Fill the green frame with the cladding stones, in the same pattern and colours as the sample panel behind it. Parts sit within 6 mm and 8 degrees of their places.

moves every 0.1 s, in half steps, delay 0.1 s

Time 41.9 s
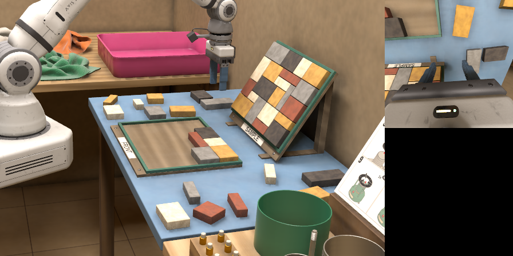C522 R526642696500600498466502594065e456541653

R525544600
R522558586504500500500
R514560561
R509548535
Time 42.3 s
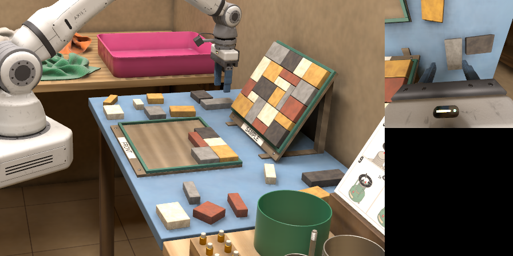C522 R530653714499600499465500594065e462555664

R503526514
hold
hold
hold
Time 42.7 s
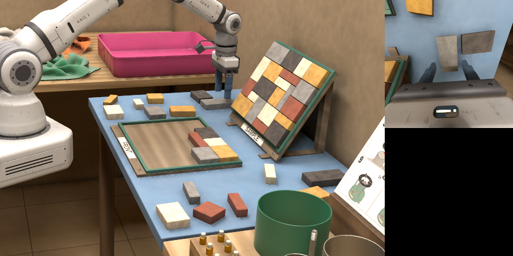C522 R530656716500600500465500594065e463558665

hold
R500514500500498500500
R500528500
R500534500
R500528500
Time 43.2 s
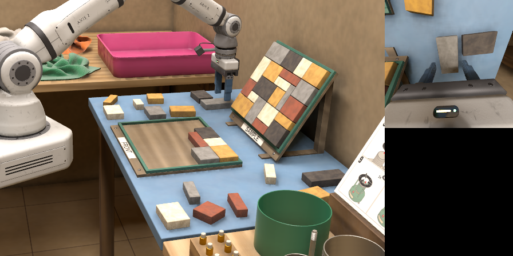C522 R530659716500600500464500593065e464559666

R499520498
R500512500
hold
R500500500
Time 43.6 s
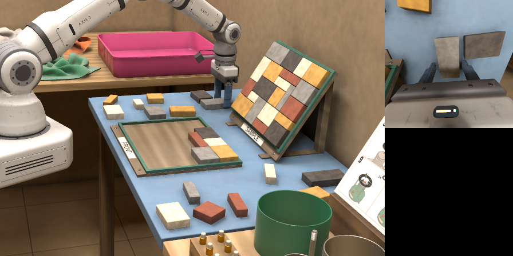C522 R530664716500600500464500593065e465561666

R500500500500500500477
hold
hold
R500498500
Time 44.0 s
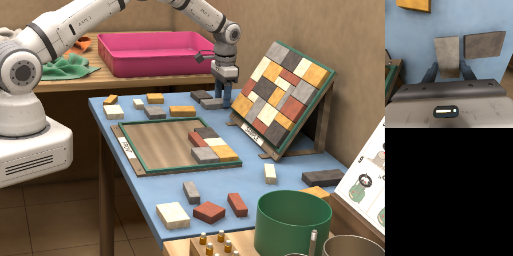C522 R531664716500600500464500593052e465562666

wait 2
R500494500
R500476500
R499454496500498500500
R491440482500486500500
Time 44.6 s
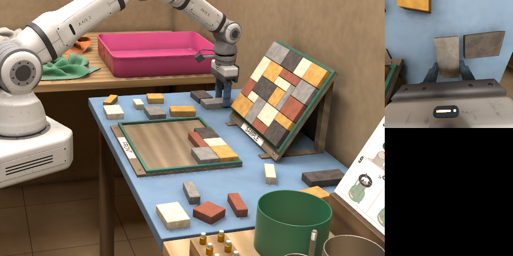C522 R531663716500600500464500593051e465561666

R483440466500472500500
R479454456500462500500
R479472455498460501500
R479486455498460501500
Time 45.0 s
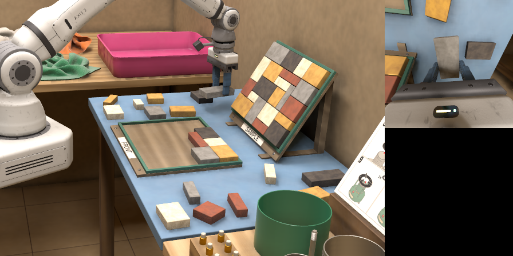C522 R528651710500600501449500586050e460551661

R479490455500460500500
R478494453500460500500
R478496453500460500500
R478498453498460501500
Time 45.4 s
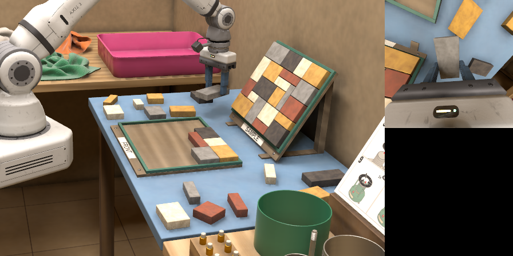C522 R524650701500600500426500567050e457543656

R478498453498460501500
R479498455498460501500
R479498455500460500500
R476498453500458500500
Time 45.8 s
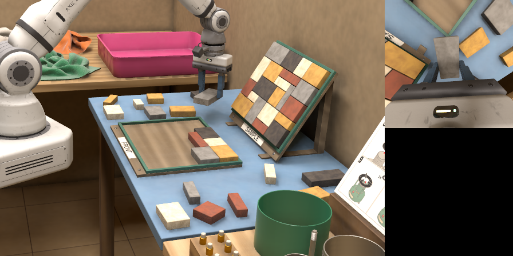C522 R519650691500600500410500543050e454538651

R476498453500460500500
R479500455498460501500
R479500455498460501500
R478502453500460500500
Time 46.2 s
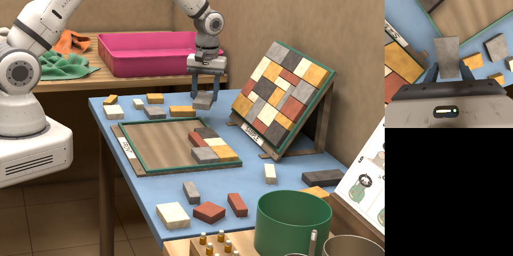C522 R515650682500600500401500515050e451533645

R478504453500460500500
R479508455500460500500
R479510456498462501500
R484510463498468501500
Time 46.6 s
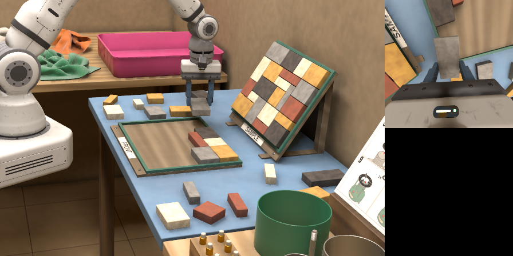C522 R510651672499600500401499485050e449530641

R488510475500478500500
R493506488500488500500
hold
hold
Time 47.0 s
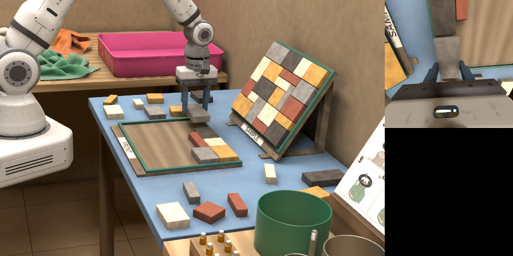C522 R508654666499600500405499468050e448529638

hold
R500512500
R500524500
R500532500
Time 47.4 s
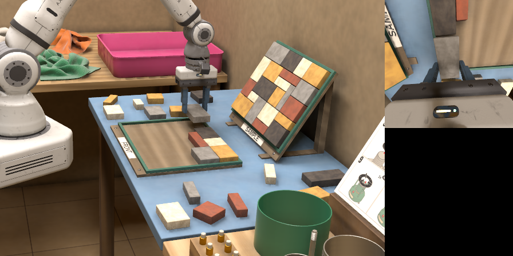C522 R507655666499600500405499468050e450530639

R500530500
R500522500
R503514501
R503506501
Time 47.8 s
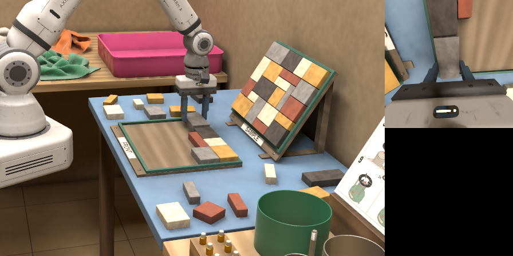C522 R508661666499600500405499468050e452532640

R502502499499500498510
R502500499499500498504
hold
hold
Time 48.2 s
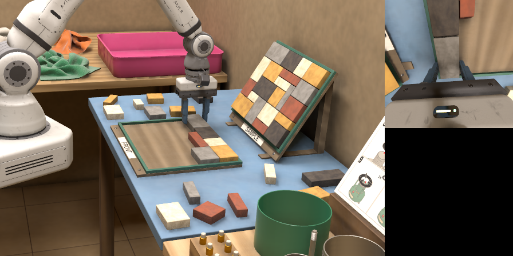C522 R508662667500600500405500468052e453533641

hold
hold
R497478499
R499456496500504500537
R504452482498516501500
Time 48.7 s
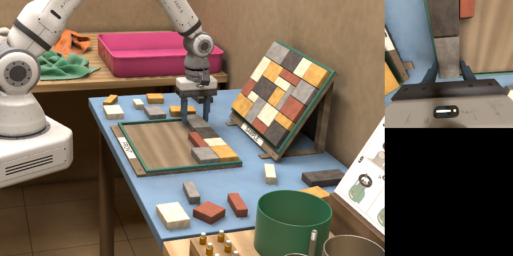C522 R508659666500600500405500468054e450531639

R510466464496530500500
R514480456496538500500
R513486455496540500500
R513492455496542500500
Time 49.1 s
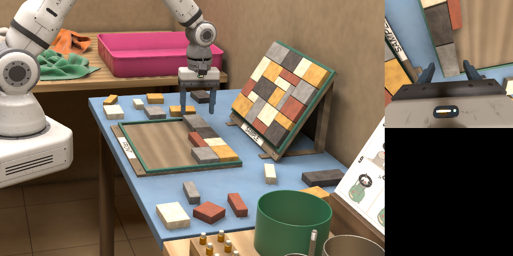C522 R510652659500600497401500489080e449528635

R513496455496542500500
R514498456496540501500
R514498458494540502500
R516500458494540502500
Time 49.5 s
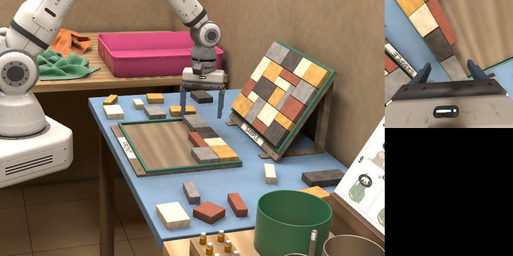C522 R513652650498600495402499519091e450529632

R516500458494540502500
R516500458496540501500
R517500459496540501500
R517500459496540501500
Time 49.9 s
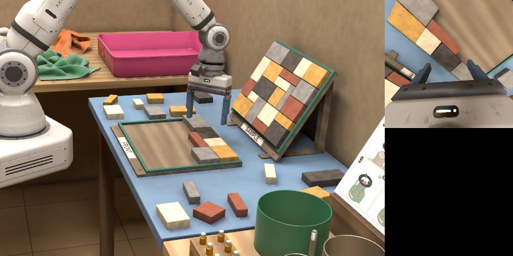C522 R516652643495600492410499544091e453530629

R519500459494540502500
R519498461495540504500
R518500461497540503500
R520500463497540503500
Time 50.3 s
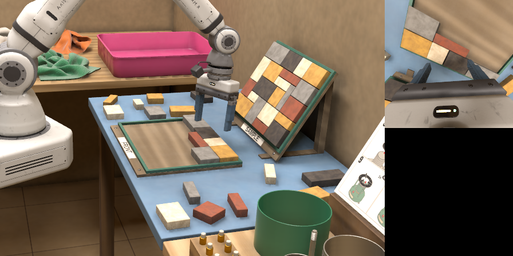C522 R520651633490599491429499570091e457532625

R520500463497540503500
R520500463497540503500
R520500463497540503500
R523498464497540503500
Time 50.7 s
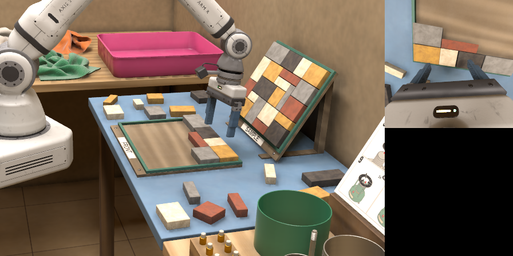C522 R524652625485599493453500588091e461535621

R523500464498540505500
R523500464500540504500
R523500466500538504500
R523500466500540504500
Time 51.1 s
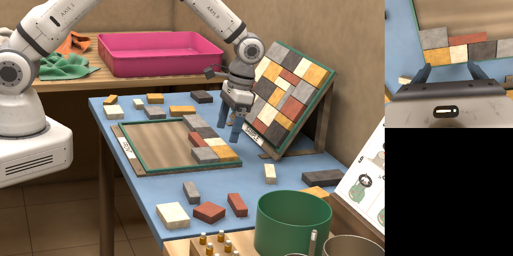C522 R529652619481598496477500597091e465538617

R524500467500540504500
R524500467500540504500
R526500467500540504500
R526502467500540504500
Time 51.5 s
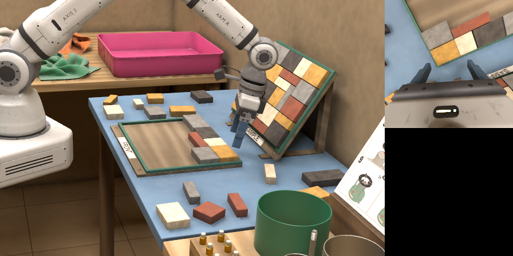C522 R534651612477597501505500600091e469543612

R526500467501540504500
R527500470501540504500
R527500470501540504500
R527500470501540504500
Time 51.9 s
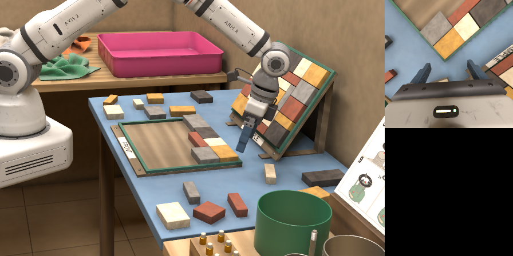C522 R540652605476597509534500594091e473548607

R529500470501540504500
R530500472503540503500
R530500472503540503500
R530498472503540501500
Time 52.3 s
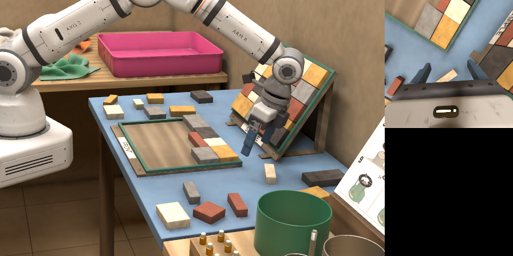C522 R547652599477596518563501578091e478555600

R530500472503540501500
R531500474503540503500
R532500473503540503500
R533500475504540500500
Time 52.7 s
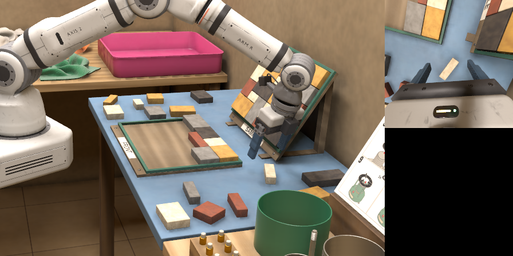C522 R553652593481595526583501556091e480561595

R533500475504540500500
R533500475504540500500
R534502477504540500500
R534500477504540500500
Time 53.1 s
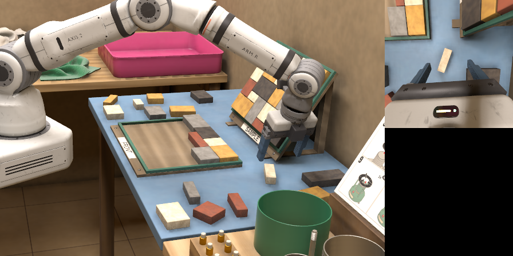C522 R560652588489594533595501530091e482566590

R535500478504540500500
R536500478504540500500
R536500478504540500500
R538498477504540499500
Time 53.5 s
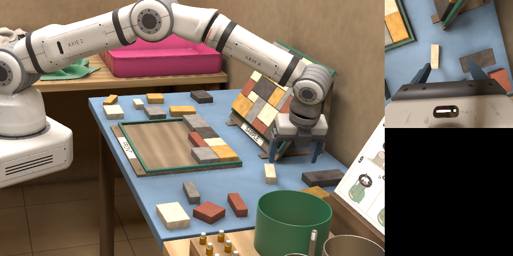C522 R567652584497593537600501505091e483570587

R539500479504540499500
R537500480506540498500
R537500480506542498500
R540498481503542497500
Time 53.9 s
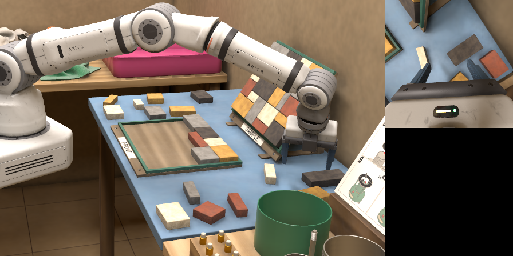C522 R576652579510591540596501472091e484576584

R540498483503540497500
R540500483503540497500
R540502483503540497500
R542502482503540497500
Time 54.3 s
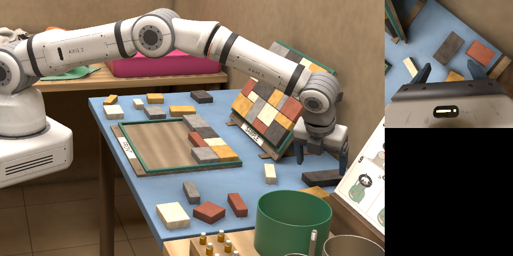C522 R583652575521590537586501448091e484578583

R543502484503540497500
R543504484502540495500
R544504486502540495500
R546504485502540495500
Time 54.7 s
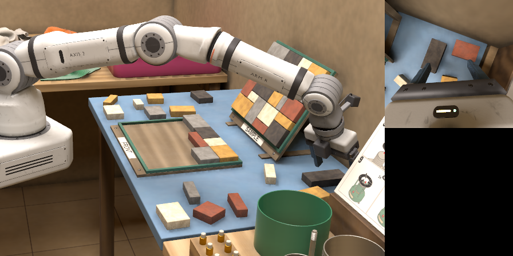C522 R593653572535589530564501424091e486583583

R544508486502540495500
R540512487502536495500
R534508489502530495500
R521506492501518497500
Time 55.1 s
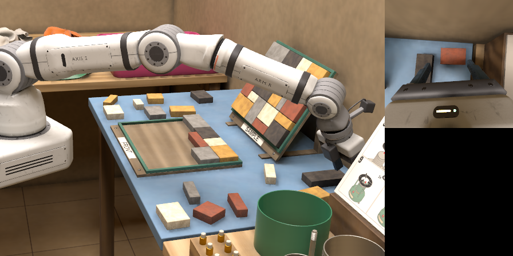C522 R601654569544587522544501410091e488587584

hold
R500500500
hold
R500502500
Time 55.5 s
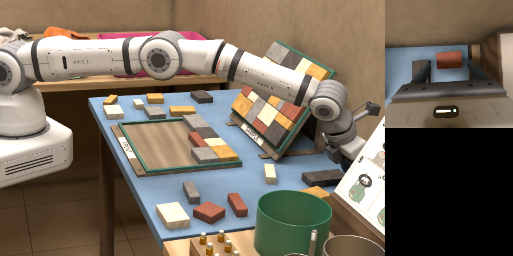C522 R604655568546587519537501407091e488590584

R500516500
R500530500499500503500
R500536500
R500530500
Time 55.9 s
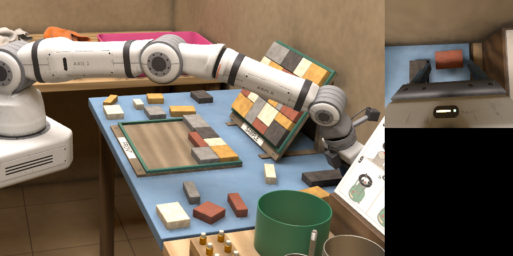C522 R604659568545587518537501407091e489592584

R500520500
R500510500
R500504500
hold
